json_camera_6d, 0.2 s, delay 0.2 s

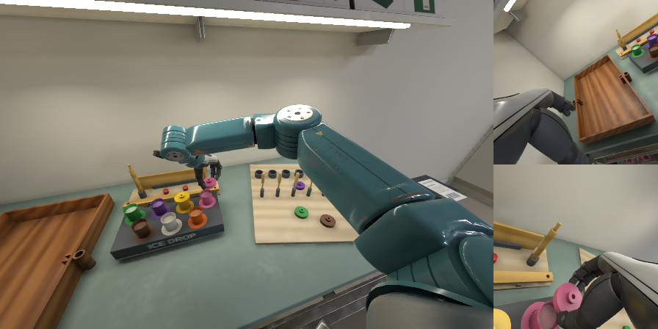R -133 58 585, 0 84 55, 47 -49 73, 43, tips 15 17 124, 24 75 125, 6 74 125. L -485 214 15, 0 84 54, 62 43 -66, 96, tips 15 12 123, 21 -106 124, 4 -106 125. Base. Head -38 33. Camera 503, 0 -84 -54
{"right": {"position": [-0.133, 0.058, 0.585], "rotation": [-0.881, -0.259, 0.396, 0.474, -0.485, 0.735], "gripper": 0.043, "thumb": [0.015, 0.017, 0.124], "index": [0.024, 0.075, 0.125], "middle": [0.006, 0.074, 0.125]}, "left": {"position": [-0.485, 0.214, 0.015], "rotation": [0.788, -0.334, 0.517, 0.616, 0.427, -0.663], "gripper": 0.096, "thumb": [0.015, 0.012, 0.123], "index": [0.021, -0.106, 0.124], "middle": [0.004, -0.106, 0.125]}, "base": [0.000, 0.000, 0.000], "head": [-0.664, 0.575]}

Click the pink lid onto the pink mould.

{"right": {"position": [-0.146, 0.078, 0.578], "rotation": [-0.886, -0.249, 0.390, 0.463, -0.480, 0.745], "gripper": 0.028, "thumb": [0.016, 0.027, 0.123], "index": [0.024, 0.069, 0.124], "middle": [0.006, 0.070, 0.124]}, "left": {"position": [-0.485, 0.214, 0.015], "rotation": [0.788, -0.335, 0.517, 0.616, 0.427, -0.663], "gripper": 0.096, "thumb": [0.015, 0.012, 0.123], "index": [0.021, -0.106, 0.124], "middle": [0.004, -0.106, 0.125]}, "base": [0.000, 0.000, 0.000], "head": [-0.663, 0.575]}
